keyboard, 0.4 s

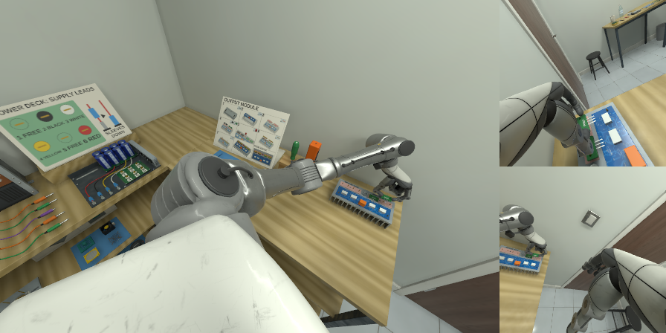R 470 256 105, 0 100 0, 89 0 46, 104, tips 9 -10 133, 25 112 135, 7 113 135, -11 113 131. L 557 573 393, -5 99 -15, -85 4 53, 17, tips 16 -28 122, 18 -73 124, 7 -48 68, -11 -47 60. Base. Head 63 45. Camera 661, 0 70 71, 100 0 0

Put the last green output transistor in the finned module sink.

R> d1 s1 L> d16 f15 s5 e4 x15
